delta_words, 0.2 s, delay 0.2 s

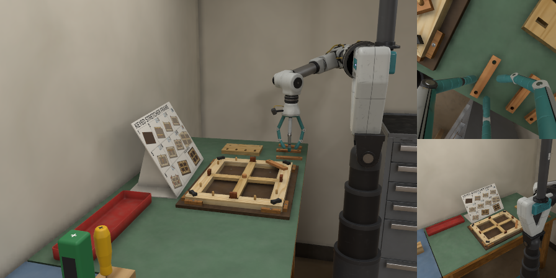R 351 503 1615, 0 100 0, 25 0 97, 44, tips 0 -28 199, 25 14 200, -25 15 200. Base. Camera 556, -1 27 96, 100 2 0

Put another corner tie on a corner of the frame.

R down 20 away 1t500500500i500500500m500500500 B500500500
